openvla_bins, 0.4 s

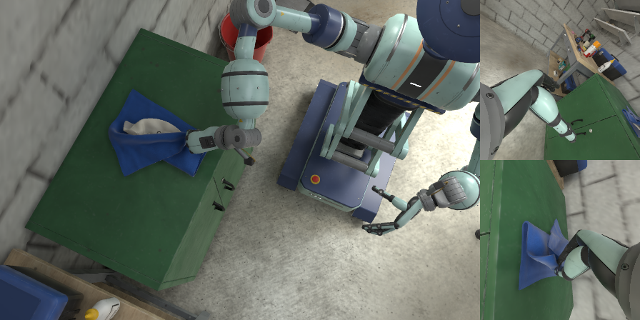R -130 -70 1142, -28 -32 90, -92 35 -16, 0, tips 13 37 123, 17 53 124, 6 45 62, -10 43 56. L 387 143 1133, -88 -21 44, 26 -96 7, 96, tips 15 12 123, 21 -106 124, 4 -106 125, -13 -107 122. Camera 2058, -1 -27 -96

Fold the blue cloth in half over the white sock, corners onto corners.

134 135 158 128 128 128 0 128 128 128 128 128 128 128 128 128 128 128 128 128 128 128 128 128 128 255 128 128 128 128 128 128 128 128 128 128 128 128
